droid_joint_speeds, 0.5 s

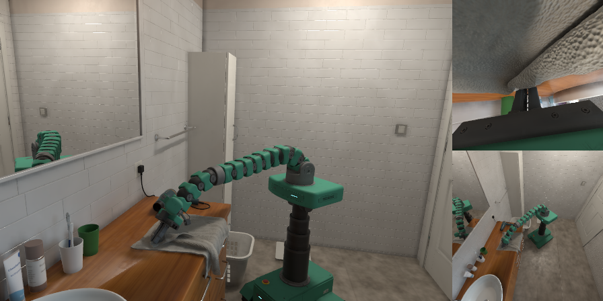R joints 12 33 -11 -1 1 14 -4, 968 103 205, 70 17 -69, -23 97 1, 4. Torso joints 280. Camera 1345 1153 799, -55 -81 -20, -83 55 3

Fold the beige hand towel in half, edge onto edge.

[-0.06, -0.07, 0.03, 0.09, -0.07, -0.08, 0.17, 1.00, 0.000]
